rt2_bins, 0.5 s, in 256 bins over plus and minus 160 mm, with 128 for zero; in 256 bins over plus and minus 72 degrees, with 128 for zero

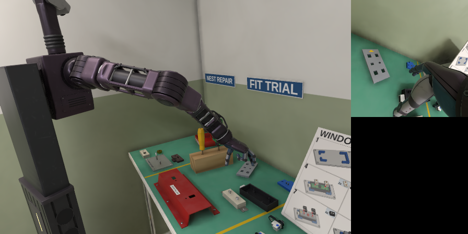R 427 -518 97, 0 0 -100, 56 -83 0, 81, tips 12 -9 103, 20 89 104, 5 89 105, -8 34 56, -18 33 50. Base. Camera -316 -920 549, 69 67 -28, 67 -74 -11

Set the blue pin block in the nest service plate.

0 127 127 128 128 128 128 0 128 128 128 128 128 128 128 128 128 128 128 128 128 128 128 96 70 137
